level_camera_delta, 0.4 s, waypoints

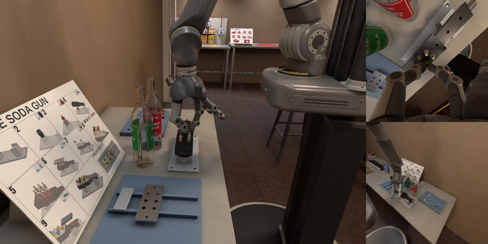R 26 327 741, 7 100 5, 80 -9 59, 1, tips 0 -14 176, 30 125 157, 0 11 178, -30 123 158. Base. Camera 451, 1 39 92, 100 -2 0

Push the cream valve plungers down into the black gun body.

R501507499500500500499t500505498i500495504m500489496r500498501 B500500500
